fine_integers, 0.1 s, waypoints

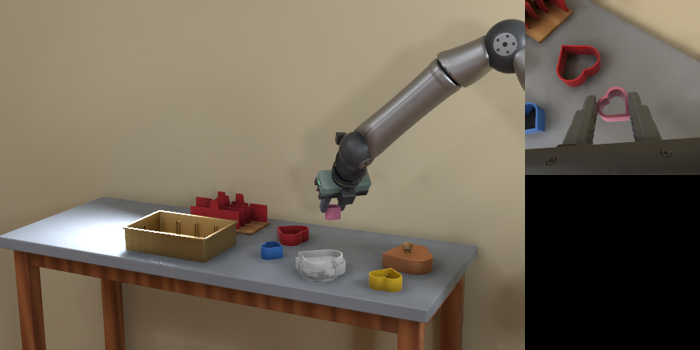R 711 -146 112, 46 -52 -72, -75 -67 1, 33. Camera 31 1522 615, 45 -86 -23, -89 -45 -1
71116,-14599,11250,24207,-10801,9763,3257

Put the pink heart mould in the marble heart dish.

70926,-14514,11478,25335,-9140,10224,2921
